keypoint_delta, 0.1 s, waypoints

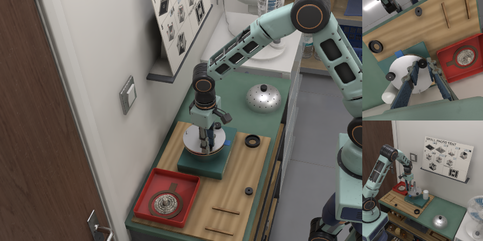R -9 1183 1086, 0 100 0, -47 0 -88, 25. Base. Camera 2188, -6 70 71, 100 8 0

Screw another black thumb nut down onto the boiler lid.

R501501500494499473505499529 B500500500
